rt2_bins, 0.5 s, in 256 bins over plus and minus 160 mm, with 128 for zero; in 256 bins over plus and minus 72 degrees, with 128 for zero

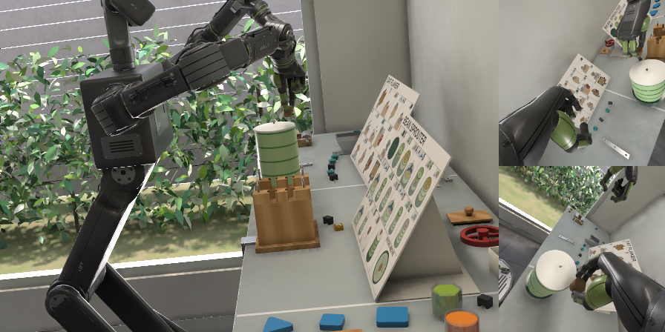R 454 -31 277, 0 0 -100, 17 99 0, 24, tips 16 26 124, 24 65 125, 6 65 125, -10 43 56, -22 42 51. L 443 260 375, -1 0 -100, -86 50 1, 14, tips 17 -27 106, 17 -67 107, 7 -43 74, -10 -40 66, -21 -39 59. Base. Camera 488 -1761 583, -9 96 -26, 99 6 -13

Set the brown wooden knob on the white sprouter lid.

0 97 162 131 128 128 128 231 128 130 128 128 128 128 128 127 128 128 128 128 128 128 128 128 129 128 128 128 128 218 128 128 128 128 128 128 128 128 128 128 128 128 128 128 128 128 128 128
